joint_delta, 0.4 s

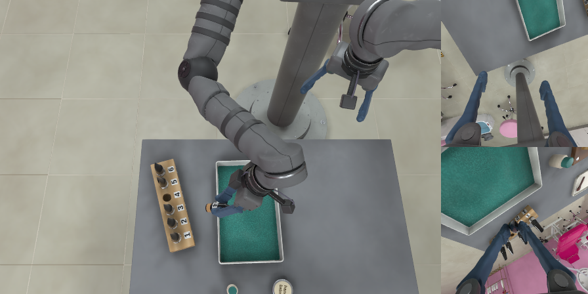R joints 56 21 -46 83 125 164 59, 642 -278 124, 19 -48 -86, 93 -18 31, 21. L joints 112 14 -96 105 -101 101 -149, 415 -35 276, 0 0 -100, -45 -89 0, 124. Camera 793 -268 968, -34 -2 -94, -6 100 0

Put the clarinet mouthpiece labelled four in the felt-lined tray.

R552434349406469493419491 L500501500501500499500500
